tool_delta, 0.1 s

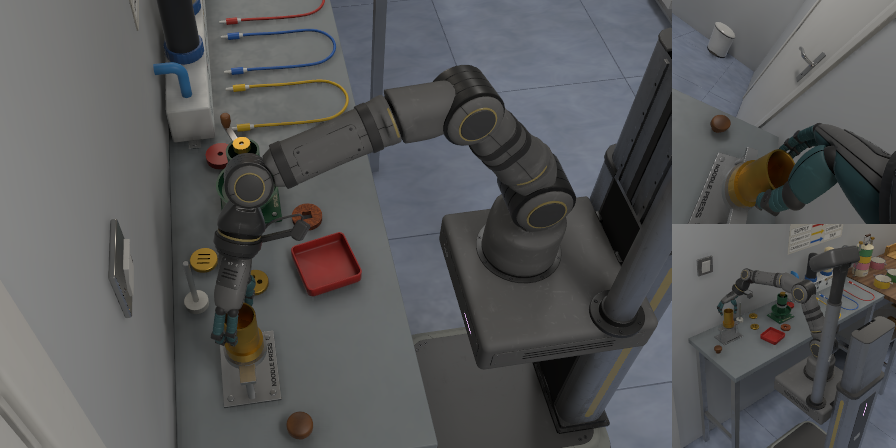R -150 963 578, -1 100 2, -34 1 -94, 54, tips 13 6 105, 18 72 106, 3 72 106. Base. Camera 1118, -1 79 62, 100 1 0

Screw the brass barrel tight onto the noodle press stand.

R500500500498501474493t500504500i500497500m500495500 B500500500
